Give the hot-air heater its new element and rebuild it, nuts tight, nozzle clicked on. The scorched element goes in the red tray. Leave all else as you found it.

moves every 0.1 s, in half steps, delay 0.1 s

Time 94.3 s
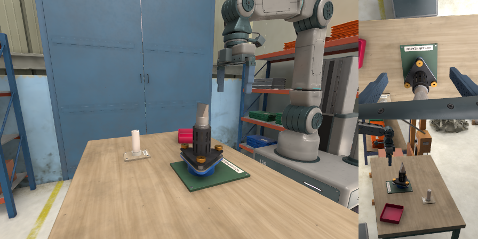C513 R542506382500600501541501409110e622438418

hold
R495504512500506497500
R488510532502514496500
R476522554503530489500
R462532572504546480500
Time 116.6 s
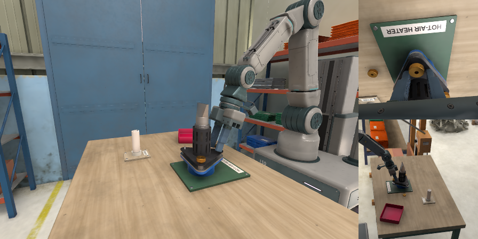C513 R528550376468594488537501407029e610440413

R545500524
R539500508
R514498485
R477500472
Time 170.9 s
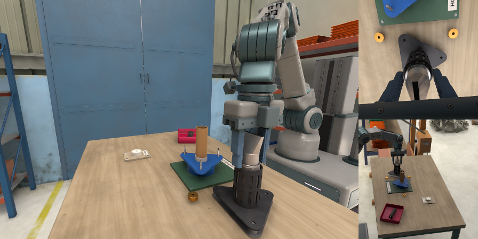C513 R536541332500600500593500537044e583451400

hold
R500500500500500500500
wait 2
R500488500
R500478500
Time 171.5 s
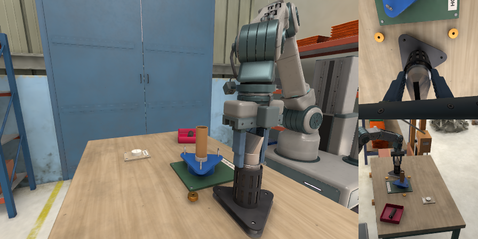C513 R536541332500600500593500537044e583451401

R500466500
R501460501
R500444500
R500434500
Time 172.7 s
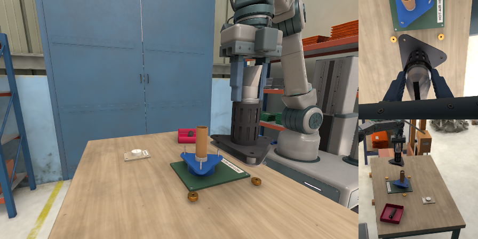C513 R534506338500600500593500537044e591446405

R474458555
R471466558
R471474561
R471482564
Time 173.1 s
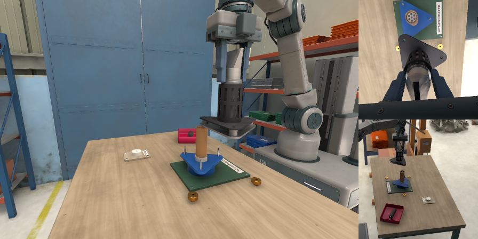C513 R527497350500600500593500537044e593445410

R470490562
R470492562
R473494559
R474498555
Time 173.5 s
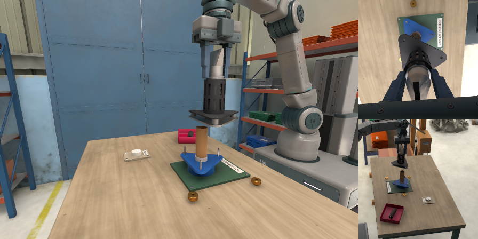C513 R522496362500600500593500537044e594444413

R479506543
R486514529
R495520515
R498520507
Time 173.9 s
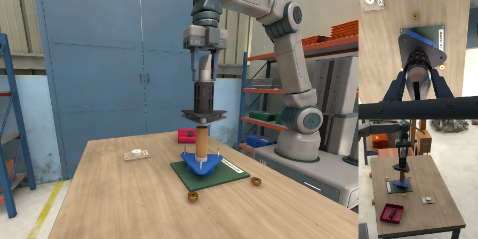C513 R517498371500600500593500537044e594444415

R500510503
hold
hold
hold
hold
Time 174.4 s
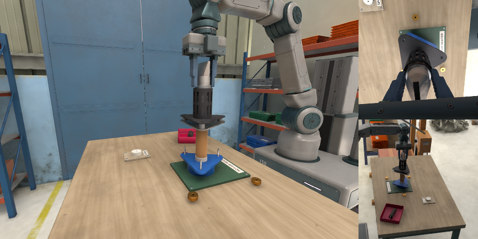C513 R517502372500600500593500537044e594444416

R501504501
R501514501
R501518501
R501518501
R501520501
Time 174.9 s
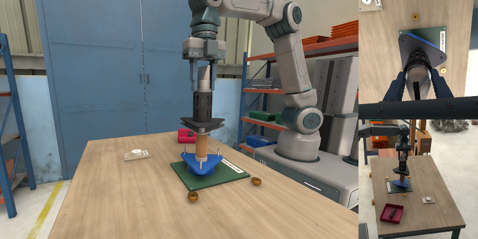C513 R517505372500600500593500537044e594444416

R501526501
R501536499
R501544499
R501546501e488504508
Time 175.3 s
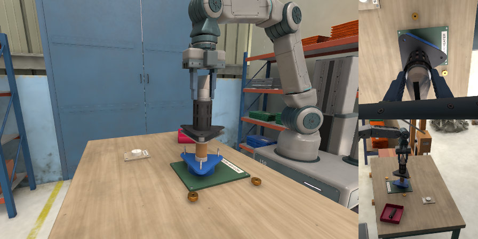C513 R517512372500600500593500537044e593444416

R501542501
R501534501
R501524499
R500520500
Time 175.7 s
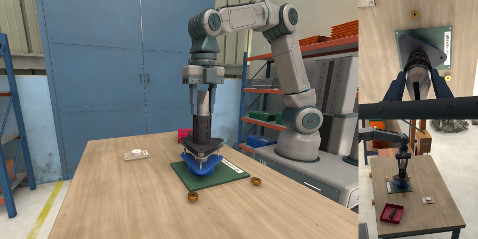C513 R517522372500600500593500537044e591445417

R501520501
R501520501
R503516500
R500514500
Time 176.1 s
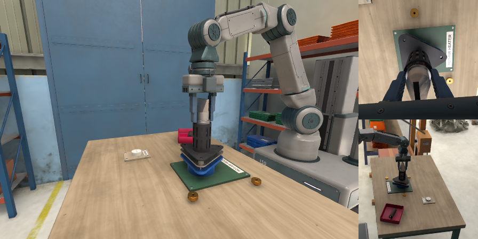C513 R517527372500600500593500537044e590445417

R500510500
R501504501
hold
hold
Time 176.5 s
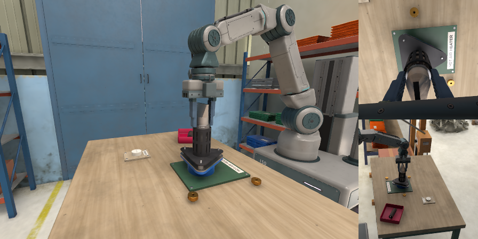C513 R517530372500600500593500537044e589446417

hold
hold
hold
hold
R500496500
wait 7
R500500500500500500540
hold
hold
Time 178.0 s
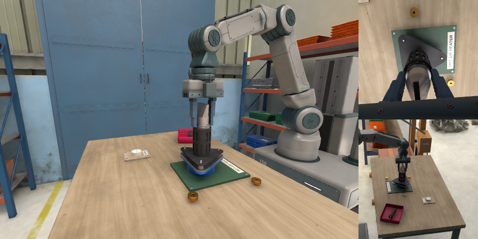C513 R517530372500600500593500537055e589446417

hold
R503500497
R510498481
R515496457
